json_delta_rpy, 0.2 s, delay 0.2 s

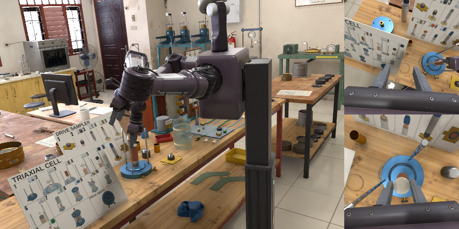R 536 5 163, 24 4 -97, 17 -99 0, 37. L 456 247 375, 50 0 -87, 0 -100 0, 50. Base. Camera -287 1324 759, 39 -88 -28, -92 -38 -8

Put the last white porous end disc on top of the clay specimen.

{"right": {"grip": 0.45}}
